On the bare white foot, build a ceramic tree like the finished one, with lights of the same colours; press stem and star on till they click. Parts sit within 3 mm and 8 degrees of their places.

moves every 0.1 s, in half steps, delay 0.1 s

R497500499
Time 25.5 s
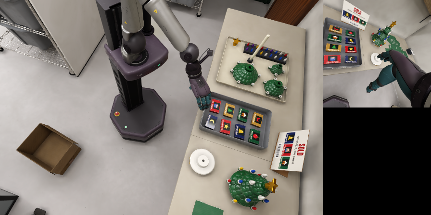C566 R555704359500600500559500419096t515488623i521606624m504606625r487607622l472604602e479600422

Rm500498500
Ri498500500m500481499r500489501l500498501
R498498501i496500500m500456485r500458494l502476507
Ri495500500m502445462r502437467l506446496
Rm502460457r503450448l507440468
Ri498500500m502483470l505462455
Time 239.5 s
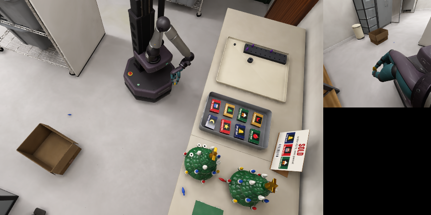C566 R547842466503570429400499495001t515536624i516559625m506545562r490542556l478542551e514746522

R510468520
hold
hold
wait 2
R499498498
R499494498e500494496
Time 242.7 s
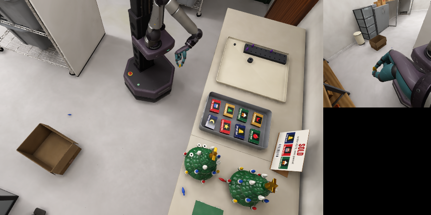C566 R548787469502569428400500497001t515536624i516559625m506545562r490542556l478542551e511696524

R497446499e502446499
R497446499e501446497
R498444501e500444500
R498444501e502444499
R498442501e500444500
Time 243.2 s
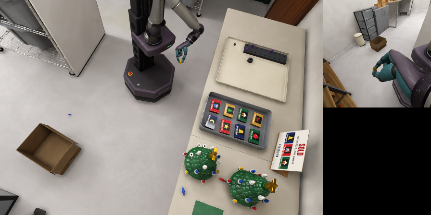C566 R548776468502569428400500497001t515536624i516559625m506545562r490542556l478542551e511685524

R498442501e498444501
R497444499e500446500
R497444499e500446500
R500446500e500446500
R500448500e502446499
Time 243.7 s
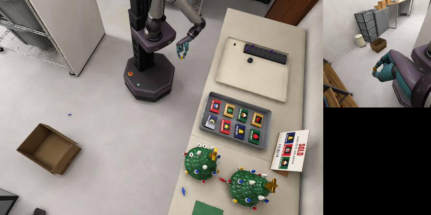C566 R548765468502569428400500497001t515536624i516559625m506545562r490542556l478542551e511674524

R498446501e500446500
R497446499e500446500
R497446499e498446501
R498448501e500448500
R498450501e502448499
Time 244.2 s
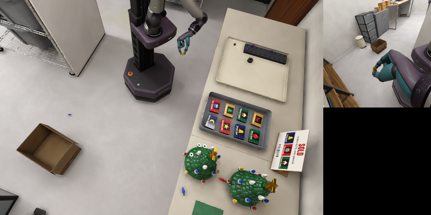C566 R548754468502569428400500497001t515536624i516559625m506545562r490542556l478542551e511663524

R498446501e500446500
R497446499e500446500
R497446499e500446500
R498450501e501446497
R498456501e506448493
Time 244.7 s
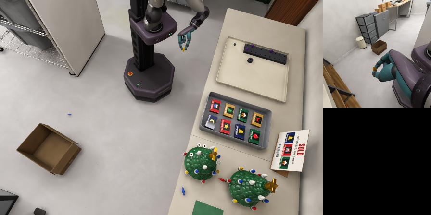C566 R548743468502569428400500497001t515536624i516559625m506545562r490542556l478542551e511652524

R498464501e508454492
R497472499e505464496
R497480499e501478497
hold
R496494502
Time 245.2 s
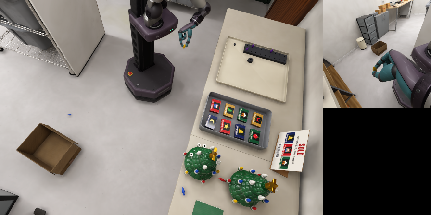C566 R548738468502569428400500497001t515536624i516559625m506545562r490542556l478542551e512646523

hold
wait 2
B501500500
B505498500
B511494500
B518489500
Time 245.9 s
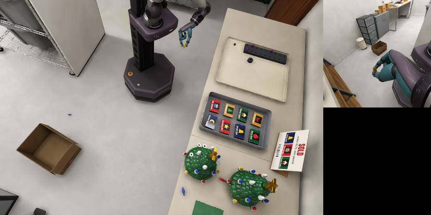C566 R548738468502569428400500497001t515536624i516559625m506545562r490542556l478542551e512645521

B526484500
B533480500
B539477500
B544474500
B548472500
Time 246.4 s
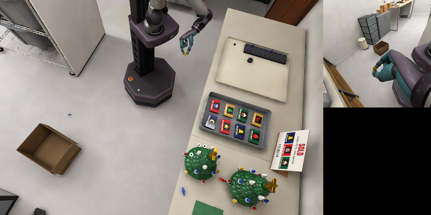C566 R550738448502569428400500497001t515536624i516559625m506545562r490542556l478542551e514645499

B552469500
B556467500
B559465501
R499500498 B560465501
B561464500
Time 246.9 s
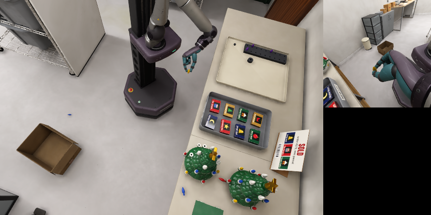C566 R552738417502569428400500497001t515536624i516559625m506545562r490542556l478542551e516645471

B560464500
B559465500
B557466500
B555468500
B551470500
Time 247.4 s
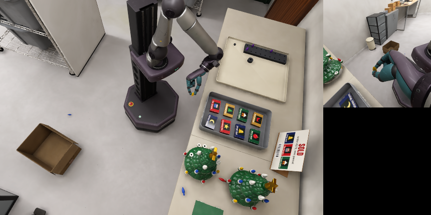C566 R556738376502569428400500497001t515536624i516559625m506545562r490542556l478542551e520645427

B546473500
B540476500
B535480500
B529483500
B522487500
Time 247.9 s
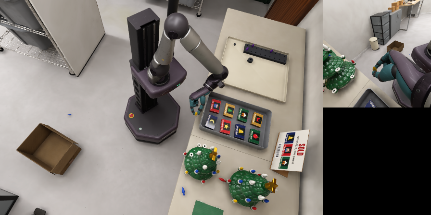C566 R558738349502570428400500497001t515536624i516559625m506545562r490542556l478542551e522645402

B514491500
B507496500
hold
hold
hold
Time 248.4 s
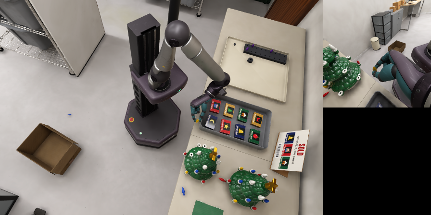C566 R559738343502569428400500497001t515536624i516559625m506545562r490542556l478542551e523645398

hold
hold
hold
R498500496
R503506475
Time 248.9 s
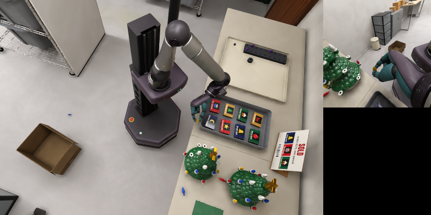C566 R559738343502569428400500497001t515536624i516559625m506545562r490542556l478542551e523645398

R506514448
R512524419
R515532401502500499500
R516540392
R515546394
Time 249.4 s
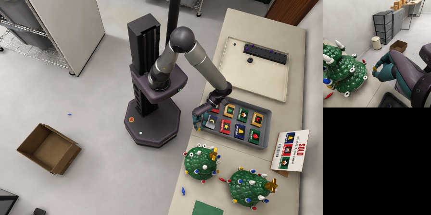C566 R562743328502570429400500497001t515536624i516559625m506545562r490542556l478542551e529649389

R511552417
R507552443
R501540471
R499522487
hold
